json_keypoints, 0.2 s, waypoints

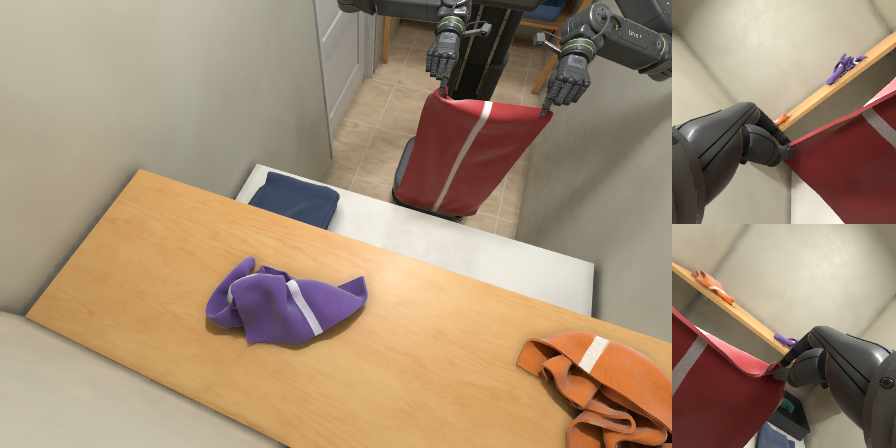R 580 -71 456, 61 9 -79, 79 0 62, 0, tips 13 37 104, 13 49 106, 5 38 53, -8 36 47, -18 35 42. L 580 150 454, 61 -9 -79, -79 0 -61, 0, tips 12 -33 105, 14 -42 105, 5 -38 53, -8 -36 47, -18 -35 42. Base. Camera 1236 -38 1009, -41 -22 -89, -36 93 -6
{"right": {"points": [506.5, -80.8, 550.0, 572.2, -70.6, 449.7, 588.0, -70.5, 462.0], "thumb": [12.5, 36.8, 104.2], "index": [13.1, 49.2, 106.5], "middle": [5.4, 37.5, 52.8], "ring": [-8.2, 35.9, 46.8], "little": [-18.4, 34.9, 42.4]}, "left": {"points": [506.1, 161.1, 548.5, 571.7, 150.2, 448.1, 587.5, 150.3, 460.4], "thumb": [12.0, -33.0, 104.5], "index": [14.4, -42.2, 105.2], "middle": [5.2, -37.7, 53.2], "ring": [-8.1, -36.1, 46.6], "little": [-18.3, -35.1, 42.3]}, "base": [0.0, 0.0, 0.000]}

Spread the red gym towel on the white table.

{"right": {"points": [506.4, -80.9, 524.9, 572.1, -70.6, 424.6, 587.9, -70.6, 436.9], "thumb": [19.6, 75.7, 76.3], "index": [24.2, 5.1, 75.4], "middle": [5.3, 37.3, 52.9], "ring": [-8.2, 36.0, 46.6], "little": [-17.9, 34.2, 43.0]}, "left": {"points": [506.0, 160.9, 523.9, 571.7, 150.2, 423.5, 587.4, 150.3, 435.8], "thumb": [19.3, -73.7, 76.6], "index": [23.9, -3.0, 73.8], "middle": [5.2, -37.7, 53.1], "ring": [-8.2, -35.8, 46.8], "little": [-17.9, -34.7, 42.6]}, "base": [0.2, 0.0, 0.000]}
